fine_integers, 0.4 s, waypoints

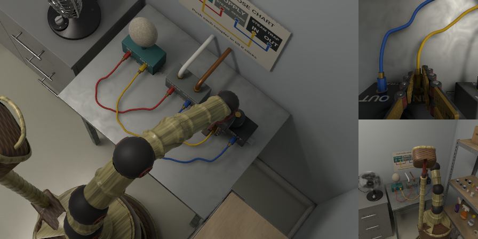R 594 -46 870, -5 0 -100, -16 99 1, 17. Camera 88 -275 2681, 23 18 -96, 73 -69 5
59433,-4627,86974,2459,-30820,-47,1722

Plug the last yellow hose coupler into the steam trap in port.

60888,-4550,87546,2316,-31271,-27,46
